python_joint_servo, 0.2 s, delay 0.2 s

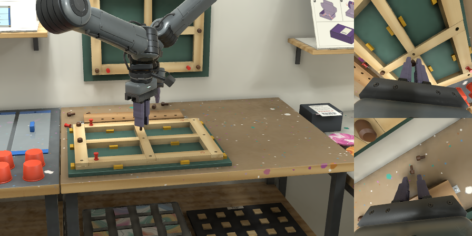R joints 28 29 -91 76 -14 -62 -44, 365 -195 50, 35 -26 -90, -60 -80 0, 23. L joints -23 4 -61 86 45 -64 48, 84 -21 81, 0 0 -100, -50 86 0, 13. Torso joints 786. Base. Camera -1243 595 608, 83 -46 -33, -48 -88 2
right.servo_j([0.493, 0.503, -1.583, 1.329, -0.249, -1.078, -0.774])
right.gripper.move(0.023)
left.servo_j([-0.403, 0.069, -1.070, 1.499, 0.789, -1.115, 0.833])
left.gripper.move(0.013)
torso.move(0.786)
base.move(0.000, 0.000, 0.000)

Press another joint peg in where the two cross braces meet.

right.servo_j([0.493, 0.502, -1.583, 1.328, -0.249, -1.078, -0.774])
left.servo_j([-0.449, 0.026, -0.937, 1.453, 0.618, -1.089, 0.858])
left.gripper.move(0.000)
